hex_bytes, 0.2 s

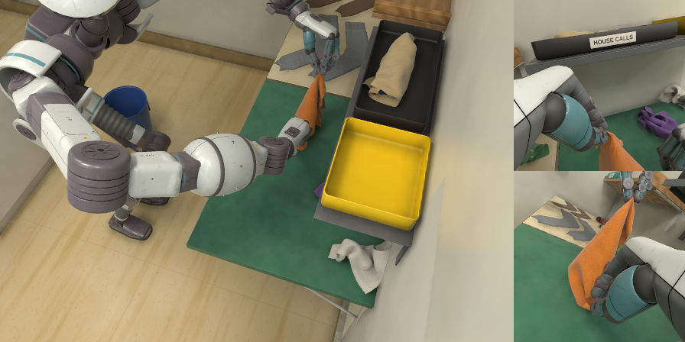R 109 1061 829, 15 93 32, 57 -35 74, 1, tips 21 47 153, 30 69 155, 6 69 155. L 185 888 973, 10 84 -53, -89 31 32, 0, tips 19 -46 154, 26 -63 155, 6 -58 153. Base. Camera 1918, -1 83 56, 100 1 0

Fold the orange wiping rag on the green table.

8067B177D7D2877864F078027E07FF8008128028008147FF8418007CB7F080084EFFF800800800800800800800800800800800800
